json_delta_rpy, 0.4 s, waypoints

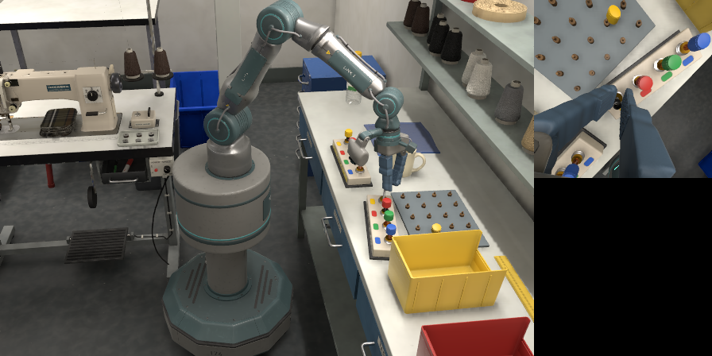R 546 -229 105, 11 -19 -98, -77 -64 4, 12. Camera 357 -1580 1025, -10 82 -56, 99 12 0

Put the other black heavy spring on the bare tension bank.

{"arm": {"position": {"x": -5.8, "y": 3.0, "z": -4.8}, "rotation": {"roll": -0.1, "pitch": 0.3, "yaw": 0.4}, "grip": 0.10}}
